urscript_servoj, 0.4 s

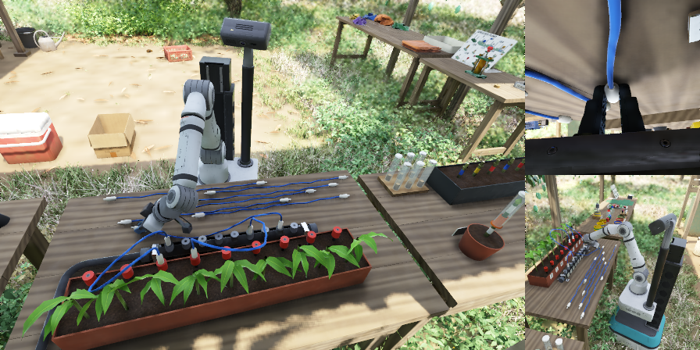R joints -1 21 100 -48 73 -62, 560 -150 16, -7 -71 -70, 99 -11 1, 13. Torso joints 186. Base. Camera 1111 208 726, -77 3 -64, -2 100 6
servoj([-0.0142, 0.3738, 1.7503, -0.8316, 1.2661, -1.0761])
rq_move(225)
set_torso([0.186])
set_base([0.000, 0.000, 0.0000])

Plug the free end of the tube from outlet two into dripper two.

servoj([-0.0137, 0.3647, 1.7393, -0.8281, 1.2766, -1.0903])
rq_move(254)
set_base([0.000, 0.000, 0.0003])
